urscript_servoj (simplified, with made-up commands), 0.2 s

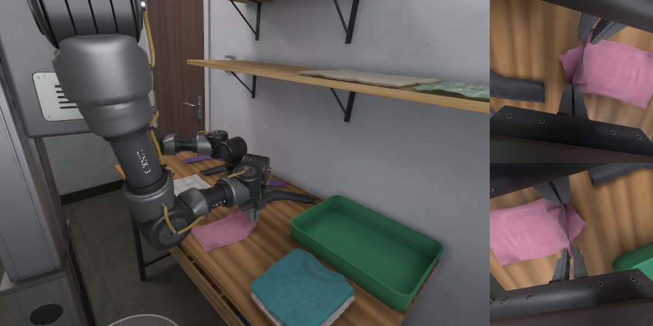R joints 6 -8 -11 91 -31 -90 -49, 454 -75 66, 13 14 -98, 99 1 13, 8. L joints 15 -6 -22 81 -53 -88 -13, 457 20 67, 14 -9 -99, -99 -2 -13, 2. Torso joints 935. Base. Camera 57 -663 585, 47 78 -41, 87 -49 5
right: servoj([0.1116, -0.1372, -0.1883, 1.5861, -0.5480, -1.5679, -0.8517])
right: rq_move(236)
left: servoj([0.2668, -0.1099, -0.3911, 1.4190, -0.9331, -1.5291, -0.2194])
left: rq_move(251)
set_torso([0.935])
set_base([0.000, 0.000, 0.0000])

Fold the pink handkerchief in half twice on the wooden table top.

right: servoj([0.0608, -0.1276, -0.2053, 1.6775, -0.5552, -1.5790, -0.8384])
right: rq_move(245)
left: servoj([0.2150, -0.1054, -0.4024, 1.5215, -0.9467, -1.5697, -0.2016])
left: rq_move(255)
set_base([0.000, 0.000, -0.0001])
